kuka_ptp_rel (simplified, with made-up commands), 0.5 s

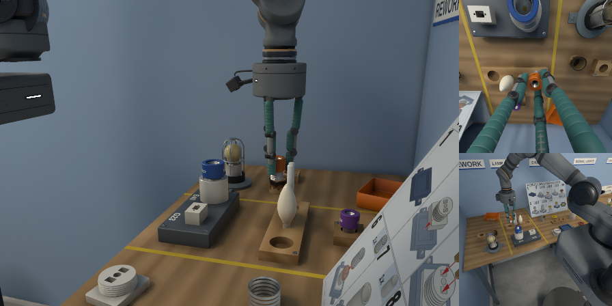R joints -7 -25 53 82 -13 53 -24, 586 259 111, -1 0 -100, -68 73 1, 32. Torso joints 825. Camera 687 -436 326, -27 93 -26, 96 27 -2

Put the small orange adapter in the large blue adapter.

PTP_REL {A1 5.60, A2 -10.17, A3 -8.93, A4 11.57, A5 0.78, A6 -3.21, A7 -48.93}
GRIP(29.2)
